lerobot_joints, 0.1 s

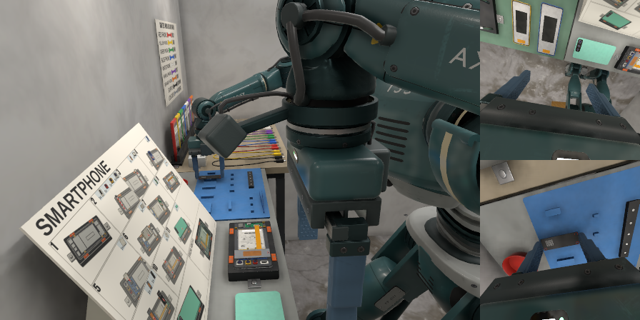R joints 100 64 -115 89 -85 74 -67, 473 -401 847, 0 1 -100, -100 0 0, 69. L joints 140 79 -112 129 115 -105 52, 301 315 1051, 0 0 -100, 0 -100 0, 110. Torso joints 343. Base. Camera 368 562 1248, 1 -94 -35, -100 1 -5
{"right_j1.pos": 100.2, "right_j2.pos": 64.1, "right_j3.pos": -115.2, "right_j4.pos": 89.4, "right_j5.pos": -84.9, "right_j6.pos": 74.0, "right_j7.pos": -66.6, "right_grip.pos": 63, "left_j1.pos": 139.8, "left_j2.pos": 78.5, "left_j3.pos": -112.0, "left_j4.pos": 128.7, "left_j5.pos": 114.5, "left_j6.pos": -104.9, "left_j7.pos": 51.5, "left_grip.pos": 100, "t1.pos": 342.5, "forward.pos": 0.0, "left.pos": 0.0, "turn_left.pos": 0.0}

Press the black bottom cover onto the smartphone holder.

{"right_j1.pos": 102.5, "right_j2.pos": 64.4, "right_j3.pos": -114.1, "right_j4.pos": 91.2, "right_j5.pos": -84.5, "right_j6.pos": 77.5, "right_j7.pos": -65.2, "right_grip.pos": 55, "left_j1.pos": 139.8, "left_j2.pos": 78.6, "left_j3.pos": -112.0, "left_j4.pos": 128.7, "left_j5.pos": 114.5, "left_j6.pos": -105.0, "left_j7.pos": 51.5, "left_grip.pos": 100, "t1.pos": 342.6, "forward.pos": 0.0, "left.pos": 0.0, "turn_left.pos": 0.0}
